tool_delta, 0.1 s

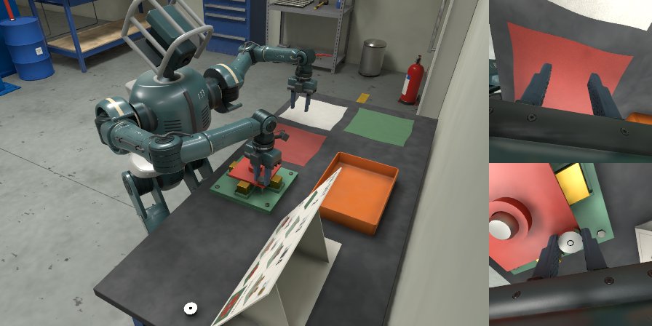R 53 736 932, -1 100 -3, 76 -1 -65, 29. L 226 707 1378, -4 100 -7, 87 0 -49, 50. Base. Camera 819, 0 58 81, 100 1 0

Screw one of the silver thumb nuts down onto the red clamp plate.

R501500500500501512497 L500500500
